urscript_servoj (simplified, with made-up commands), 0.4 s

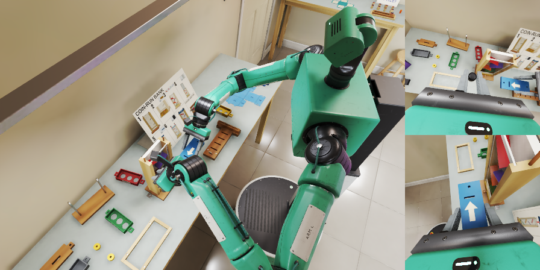R joints 53 16 -63 104 -126 73 4, 550 108 998, 22 56 -80, 93 -36 0, 57. L joints 52 69 -38 119 69 -71 -155, 604 346 1162, 64 -23 -73, -33 -95 1, 19. Torso joints 716. Base. Camera 365 753 1936, 12 -61 -78, -98 -19 -1
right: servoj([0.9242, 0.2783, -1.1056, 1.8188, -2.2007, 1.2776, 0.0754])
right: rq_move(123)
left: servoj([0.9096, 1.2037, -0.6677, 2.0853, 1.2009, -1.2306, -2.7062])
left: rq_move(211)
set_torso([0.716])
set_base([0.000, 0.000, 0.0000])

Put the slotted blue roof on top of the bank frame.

right: servoj([1.0604, 0.1023, -1.0882, 1.7352, -2.1764, 1.3771, 0.1669])
right: rq_move(146)
left: rq_move(255)
set_base([0.000, 0.000, 0.0002])
